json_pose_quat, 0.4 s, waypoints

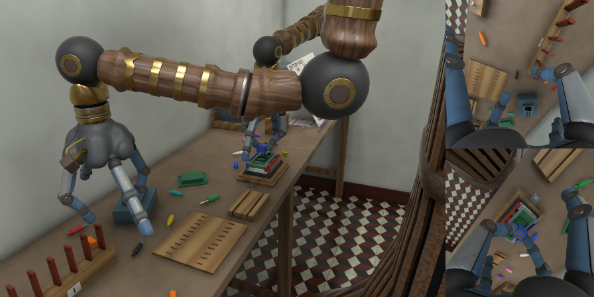R 414 -100 108, 4 5 -100, 100 -3 4, 23, tips 0 -21 178, 116 0 177, 0 21 177, -116 0 177. L 524 420 158, 1 0 -100, 36 93 0, 71, tips 0 45 179, 146 0 158, 0 -45 179, -144 0 160. Base. Camera 34 820 513, 46 -80 -39, -88 -47 -5
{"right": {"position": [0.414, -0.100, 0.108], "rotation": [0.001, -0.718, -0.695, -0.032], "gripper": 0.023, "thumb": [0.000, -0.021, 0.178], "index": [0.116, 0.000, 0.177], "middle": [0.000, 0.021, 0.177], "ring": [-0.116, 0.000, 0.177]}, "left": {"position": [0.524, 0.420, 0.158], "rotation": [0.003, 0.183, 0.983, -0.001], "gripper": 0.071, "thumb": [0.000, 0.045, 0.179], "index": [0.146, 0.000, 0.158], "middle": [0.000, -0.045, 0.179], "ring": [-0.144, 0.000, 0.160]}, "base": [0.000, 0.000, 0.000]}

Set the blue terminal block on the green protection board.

{"right": {"position": [0.416, -0.093, 0.099], "rotation": [0.002, -0.712, -0.701, -0.031], "gripper": 0.008, "thumb": [0.000, -0.012, 0.172], "middle": [0.000, 0.007, 0.169], "ring": [-0.116, 0.000, 0.176]}, "left": {"position": [0.523, 0.420, 0.158], "middle": [0.000, -0.046, 0.179], "ring": [-0.147, 0.000, 0.156]}}
